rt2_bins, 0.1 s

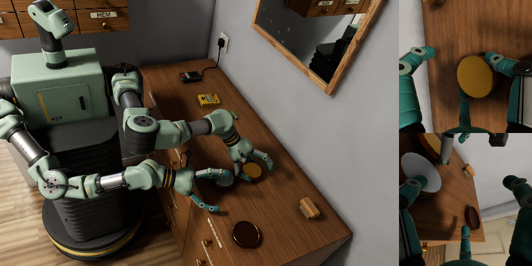R 524 409 73, 39 91 -15, 83 -28 48, 127, tips 0 -72 147, 62 36 147, -62 36 147. L 487 585 42, 48 52 -71, 39 -85 -35, 87, tips 0 42 147, 52 -30 146, -44 -28 147. Camera 955 66 836, -62 35 -70, 39 92 11

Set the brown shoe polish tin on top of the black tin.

0 128 128 128 128 128 128 23 128 128 128 128 128 128 128 128 128 130 125 136 128 128 125 126 128 128 128 128 128 128 128 128 128
